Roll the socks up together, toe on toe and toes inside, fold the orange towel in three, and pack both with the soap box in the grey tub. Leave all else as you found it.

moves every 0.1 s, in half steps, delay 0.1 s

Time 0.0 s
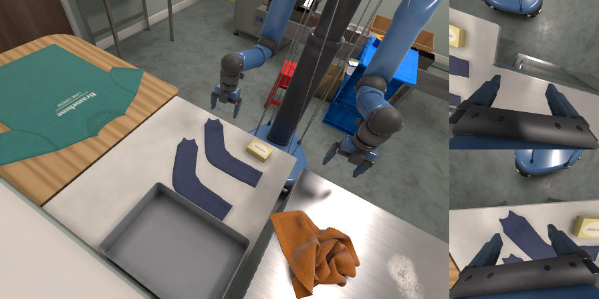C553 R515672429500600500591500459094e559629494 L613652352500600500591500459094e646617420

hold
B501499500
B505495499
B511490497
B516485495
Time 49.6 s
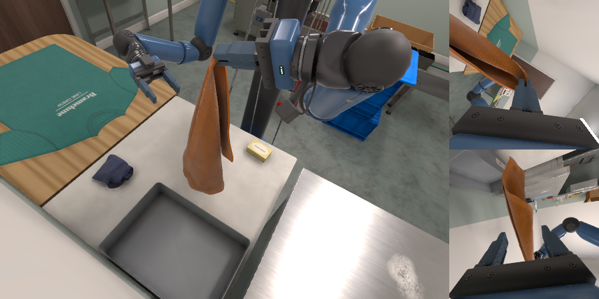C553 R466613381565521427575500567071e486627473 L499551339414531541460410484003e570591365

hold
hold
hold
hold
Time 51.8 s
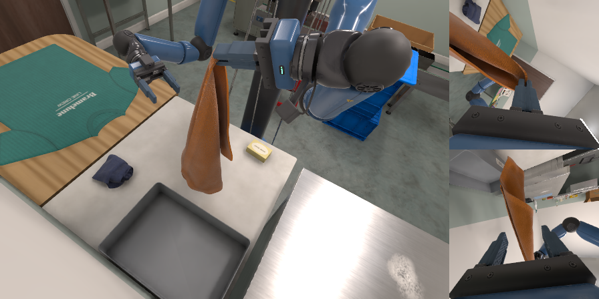C553 R466613381565521427575500566071e486627474 L499551338413530538460410480003e570593366

R503500503500502500500 L500500502523472493500
R502498502 L500498502525472494500
R502498502500502500500 L500498502527470494500
R502500502 L500500500527470492500
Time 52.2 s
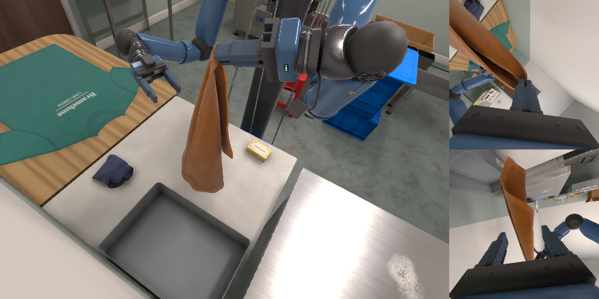C553 R467613382564521426576500565071e487627474 L499551339407529524463418457003e571598370

R502500502500502500500 L500500500525470494500
R502498502 L500500502526470496500
R503498503500502500500 L500498502526470498500
R503500503 L500498500527468500500
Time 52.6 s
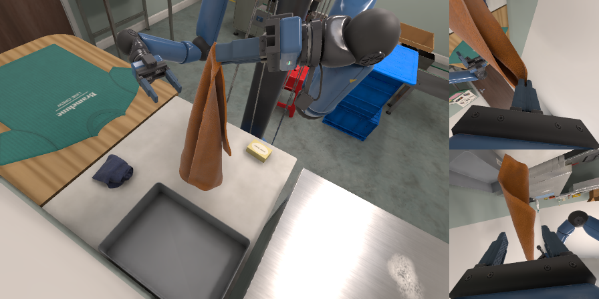C553 R467613382563521425577500564071e488628475 L499551339405530508473431433003e571601374

R502500502500502500500 L500500500527468502500
R504500501500504500500 L500498500525470503500
R505500503 L500498500525470503500
R503498503500502500500 L500498502525470503500
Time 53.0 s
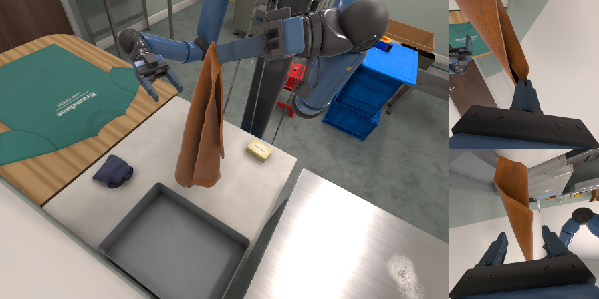C553 R468613382561521424578500563071e489628476 L499551339405529491492446416003e570605378

R502498502500504500500 L500500502527470502500
R504500501 L500500500526470505500
R505500503500502500500 L500500500524470507500
R505500503500502500500 L500498500525470511500
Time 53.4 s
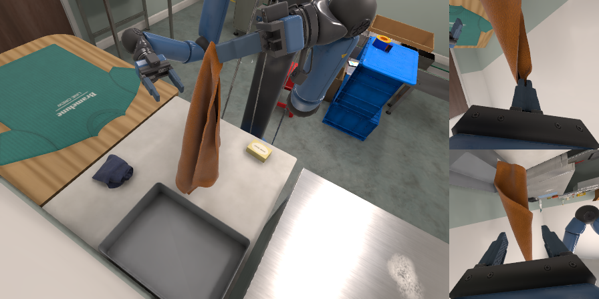C553 R469613383560521423579500561071e491629478 L499551339408530474514464408003e568607382

R505498503500504500500 L500498500525468511500
L500498502523468511500
R502500502498502500500 L500498502523470511500
R503500503498502500500 L500500500523470511500
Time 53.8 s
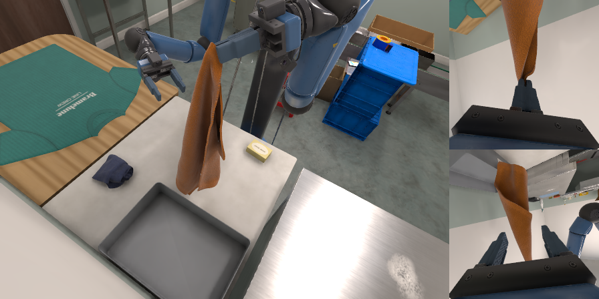C553 R470613383558521421581500559071e492629479 L499551339414529458538483409003e564609386

R505500503500504500500 L500502500523470511500
L500500500523470513500
R502498502500502500500 L500498502522468516500
R503498503500502500500 L500498500520468516500
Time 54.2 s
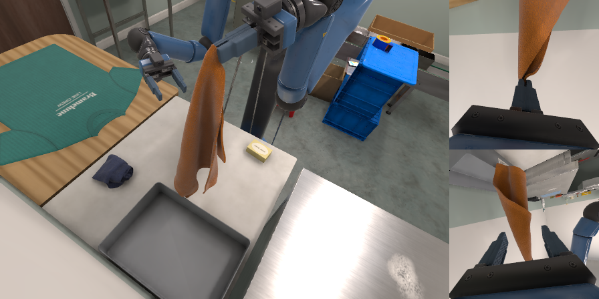C553 R470613384556521420582500557071e494629480 L499551339422530445559504419003e559609391

R505500503500502500500 L500498500518470518500
R502500502500502500500 L500498502518470518500
R502500502500502500500 L500500500518468518500
L500500500518468518500
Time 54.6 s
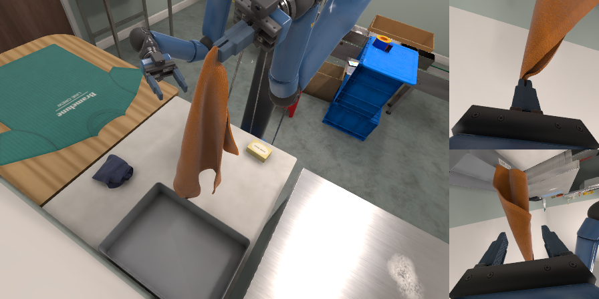C553 R471613384555521419583500556071e495629481 L499551339433529432574524438003e555610396

R502498502500502498500 L500500502516470519500
R502498502 L502498500515470521500
R502500502500502500500 L502498500515470521500
R502500502 L500498500513470522500
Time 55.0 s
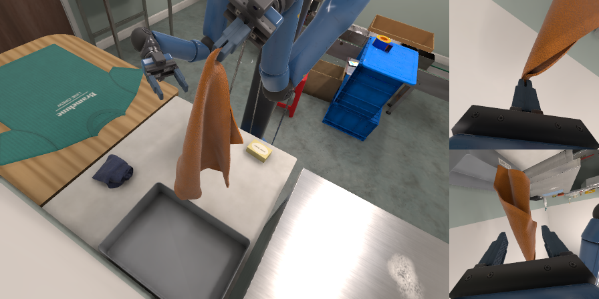C553 R471613384554521418584500555071e496630482 L499551339446529421581543460003e550609400

L500500500511470524500
R502498502500502500500 L500500500511468524500
L500500500511468524500
R502500502 L500498502509470523500
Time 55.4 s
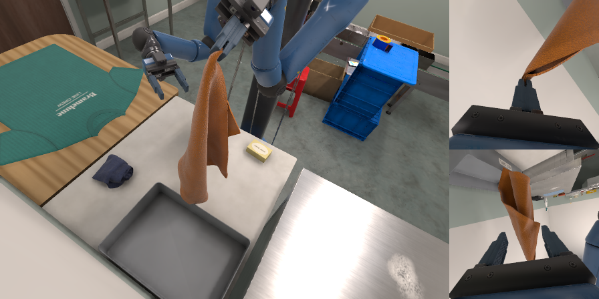C553 R472613385553521417584500554071e497630483 L499551338461529413578560485003e546608405

R502500502500502500500 L500500502509472521500
R502500502 L500500502508478519500
R502500502 L500500502507484513500
L500500500504492507500
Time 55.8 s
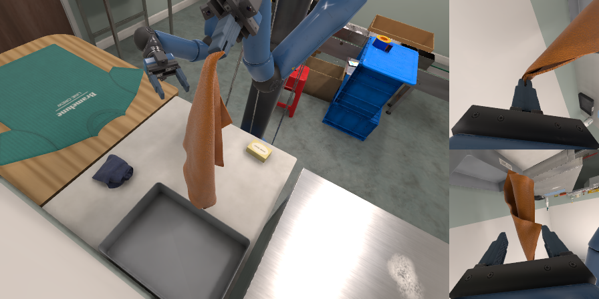C553 R472613385552521417585500553071e497630483 L499551339473530408570572503003e542606407

hold
L502498500
hold
hold
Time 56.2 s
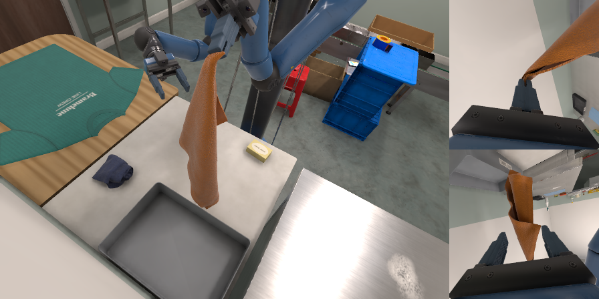C553 R472613385552521417585500553071e497630483 L499551339475531408568573506003e542606407

hold
hold
hold
hold
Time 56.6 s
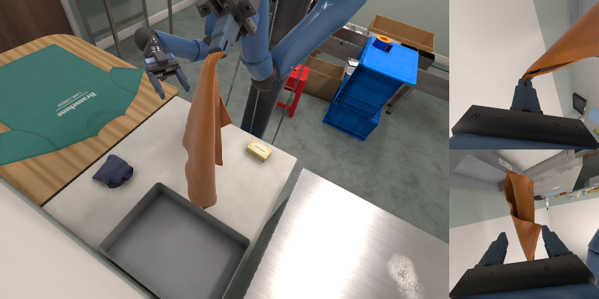C553 R472613385552521417585500553071e497630483 L499551339475531408568573506003e542606407

hold
hold
hold
hold
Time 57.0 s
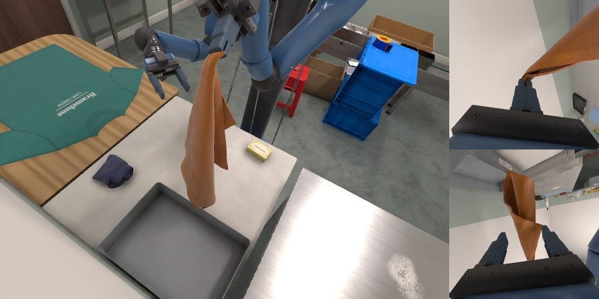C553 R472613385552521417585500553071e497630483 L499551339475531408568573506003e542606407

hold
hold
hold
hold
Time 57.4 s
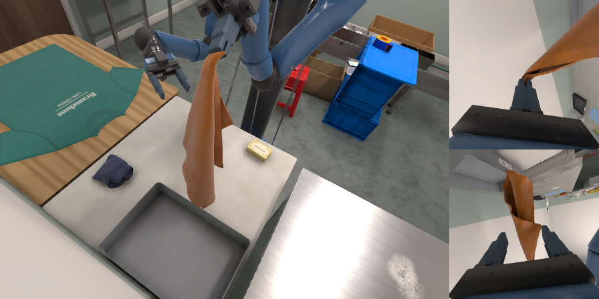C553 R472613385552521417585500553071e497630483 L499551339475531408568573506003e542606407

hold
hold
hold
hold
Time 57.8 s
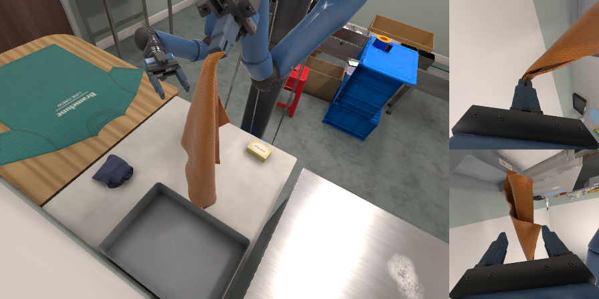C553 R472613385552521417585500553071e497630483 L499551339475531408568573506003e542606407

hold
hold
hold
hold
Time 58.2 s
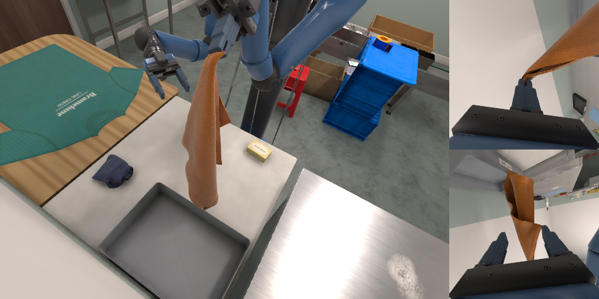C553 R472613385552521417585500553071e497630483 L499551339475531408568573506003e542606407

hold
hold
hold
hold
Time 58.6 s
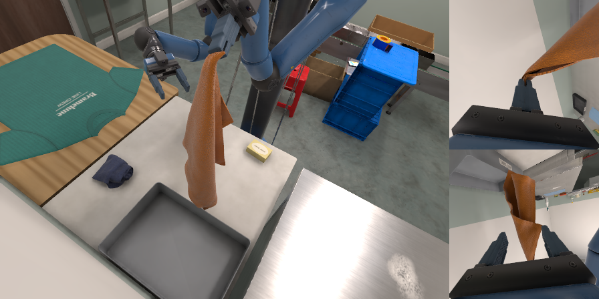C553 R472613385552521417585500553071e497630483 L499551339475531408568573506003e542606407

hold
hold
hold
hold
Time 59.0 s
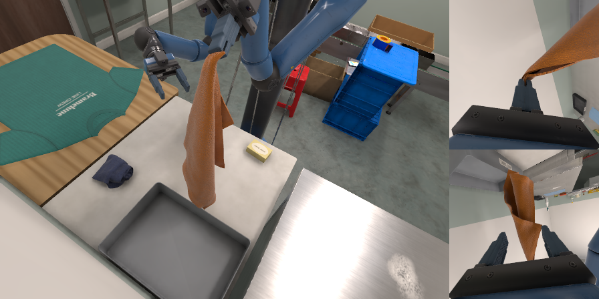C553 R472613385552521417585500553071e497630483 L499551339475531408568573506003e542606407

hold
hold
hold
hold
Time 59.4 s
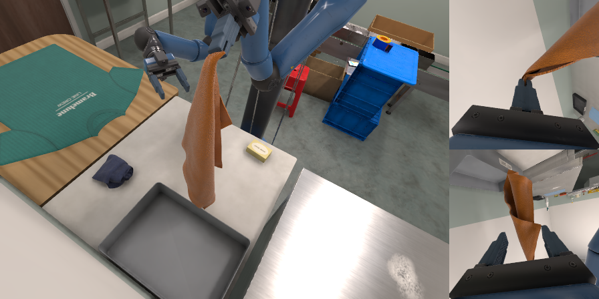C553 R472613385552521417585500553071e497630483 L499551339475531408568573506003e542606407

hold
hold
hold
hold
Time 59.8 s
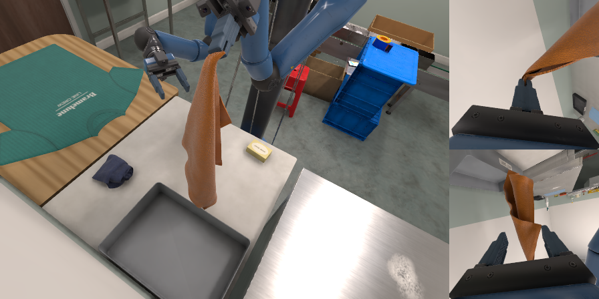C553 R472613385552521417585500553071e497630483 L499551339475531408568573506003e542606407

hold
hold
hold
hold
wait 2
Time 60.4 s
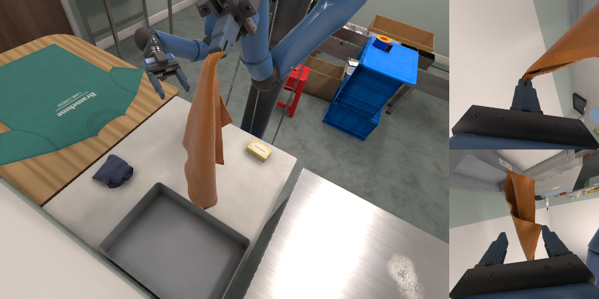C553 R472613385552521417585500553071e497630483 L499551339475531408568573506003e542606407

hold
hold
hold
hold
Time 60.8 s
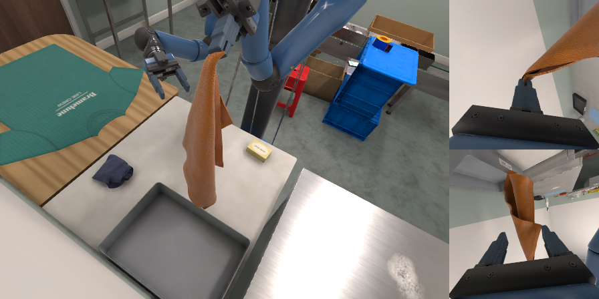C553 R472613385552521417585500553071e497630483 L499551339475531408568573506003e542606407

hold
hold
hold
R510500500496510501500 L500500500500496500500
R520498498492520502500 L500500500500490500500
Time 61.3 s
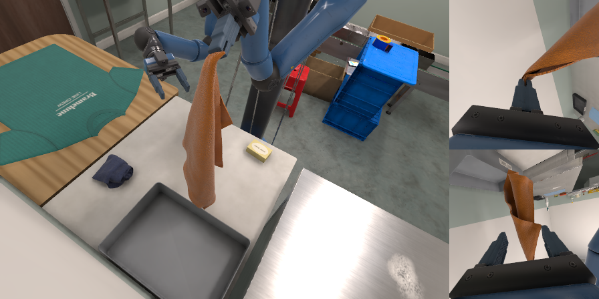C553 R473613385549520415587500550071e499630485 L499551338476531408568573506003e542606407

R528496496489526505500 L502498502500486500500
R532496495485530505500 L503498503500484500500
R534498495485528505500 L502498502500482500500
R534498495485526507500 L500500500500482500500
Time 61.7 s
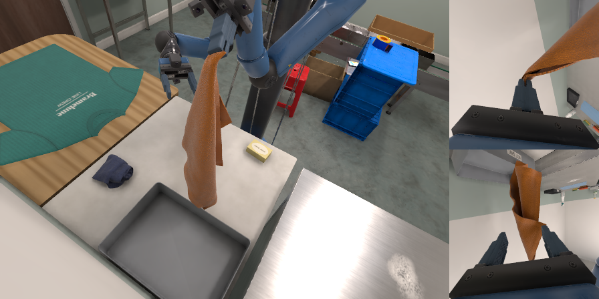C553 R480613383530513405595508531071e511630497 L499551339487531406567573514003e539604409

R531498491485524507500 L498500500500482500500
R531498491485522507495 L498500500500482500500
R530498489486518509500 L500500500500482500500
R530498489486518511500 L500498500500482500500
